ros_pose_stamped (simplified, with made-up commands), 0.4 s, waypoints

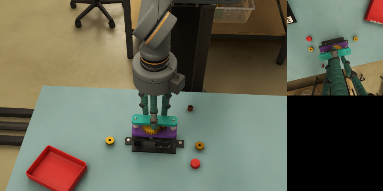R 592 -77 117, -1 0 -100, 50 -87 0, 41. Base. Camera 1155 -46 857, -65 -7 -76, -8 100 -2
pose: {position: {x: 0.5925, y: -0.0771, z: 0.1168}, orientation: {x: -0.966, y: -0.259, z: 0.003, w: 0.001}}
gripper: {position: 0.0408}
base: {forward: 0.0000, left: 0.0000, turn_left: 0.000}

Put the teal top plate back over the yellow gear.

pose: {position: {x: 0.5925, y: -0.0773, z: 0.1083}, orientation: {x: -0.966, y: -0.259, z: 0.002, w: 0.001}}
gripper: {position: 0.0353}
